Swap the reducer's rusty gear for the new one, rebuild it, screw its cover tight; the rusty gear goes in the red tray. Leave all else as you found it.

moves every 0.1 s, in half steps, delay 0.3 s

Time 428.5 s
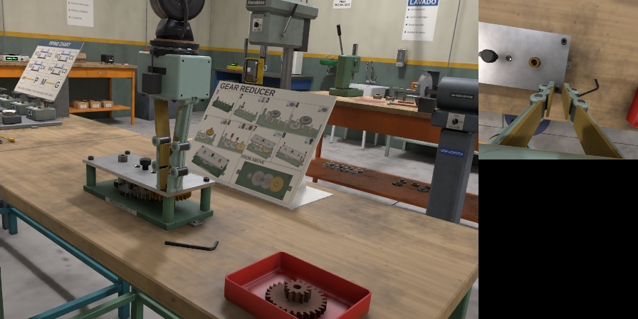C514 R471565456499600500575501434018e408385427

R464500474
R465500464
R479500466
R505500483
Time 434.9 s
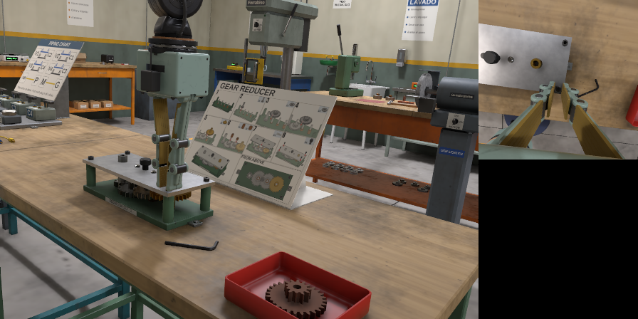C514 R469562454500600500575500434017e404383425

R505486493500478502500
R512500486500464502500
R515502482500450500500
R516502478500442500500
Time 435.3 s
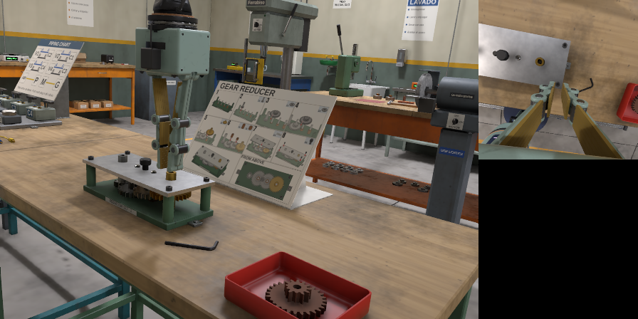C514 R470554453500600500581500441017e399380423

R518504477498438500500
R520504477498436500500
R518502477500436500500
R518502475500436498500
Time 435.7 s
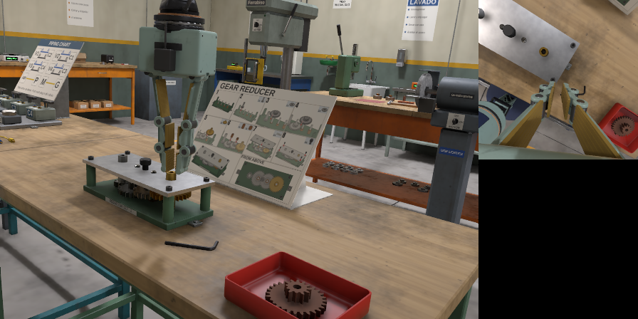C514 R473555449500600500598500480017e402381421

R518502477498436498500
R518502477498436498500
R520502475498436500500
R518504475498436500500
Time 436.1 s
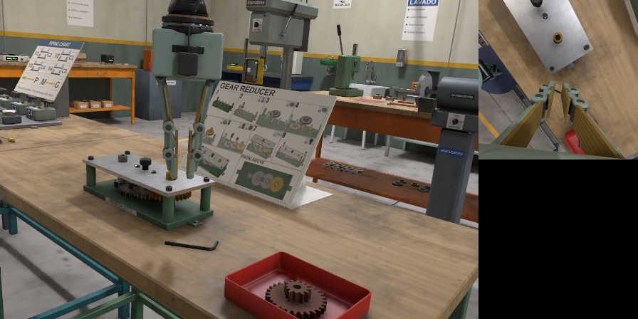C514 R478555444500600501596500529017e404382418

R518504479498436500500
R518502477500436498500
R520502477500436498500
R518504479500438498500
